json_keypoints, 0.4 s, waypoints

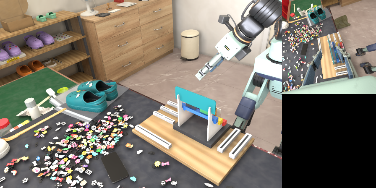R 576 -76 361, 1 -60 -80, -100 -2 0, 60. Base. Camera 1229 339 771, -53 -65 -54, -72 68 -11
{"arm": {"points": [574.3, -3.9, 456.6, 616.0, -75.4, 361.0, 535.7, -76.9, 360.7]}, "base": [0.0, 0.0, 0.000]}

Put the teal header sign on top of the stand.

{"done": true}
